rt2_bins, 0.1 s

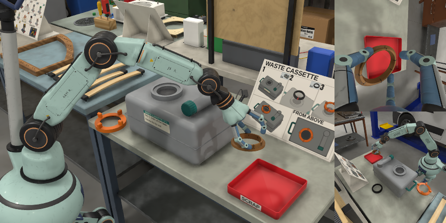R 570 -410 951, 46 -40 -80, -27 -91 30, 70, tips 0 -49 147, 27 15 146, -42 25 147. Base. Camera -166 -1152 1670, 41 75 -51, 85 -52 -7

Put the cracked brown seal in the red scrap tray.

0 129 117 115 129 128 125 137 128 128 128 127 127 128 129 127 128 128 128 128
